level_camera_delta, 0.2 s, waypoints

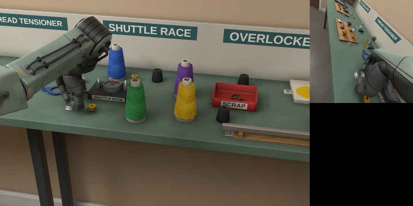R -223 538 922, 0 100 0, -57 0 82, 14, tips 22 32 129, 23 77 131, 8 53 89, -13 48 79. Camera 546, 0 50 87, 100 -1 0

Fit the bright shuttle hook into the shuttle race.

R500501500500500500486t501509497i502492496m500500496r500500495
